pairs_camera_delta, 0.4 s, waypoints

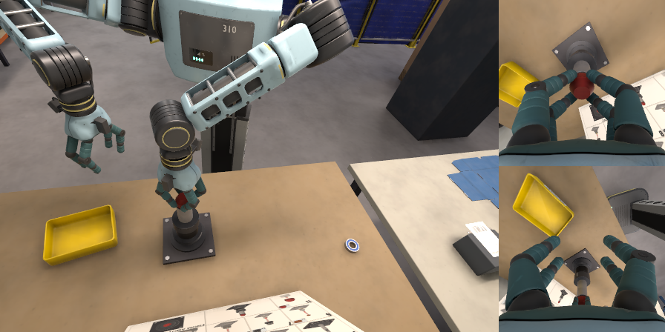R -354 -26 605, -11 68 73, 38 -65 66, 59, tips 19 -38 131, 19 38 131, -19 38 131, -19 -38 131. L -157 79 592, -11 68 73, 93 32 -16, 12, tips 19 14 130, 19 -14 130, -19 -13 130, -19 13 130. Base. Camera 1544, 11 -68 -73

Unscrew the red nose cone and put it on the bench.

R: position x=+0 y=+0 z=+0 grip=+1 thumb thumb_x=+0 thumb_y=+0 thumb_z=+0 index index_x=+0 index_y=+0 index_z=+0 middle middle_x=+0 middle_y=+0 middle_z=+0 ring ring_x=+0 ring_y=+0 ring_z=+0 | L: position x=+0 y=-1 z=-1 rotation rx=-0.2 ry=+1.6 rz=+1.6 grip=+6 thumb thumb_x=+1 thumb_y=+4 thumb_z=+0 index index_x=+0 index_y=-4 index_z=+0 middle middle_x=+0 middle_y=-4 middle_z=+0 ring ring_x=+0 ring_y=+4 ring_z=+0 | base forward=+0 left=+0 turn_left=+0.0
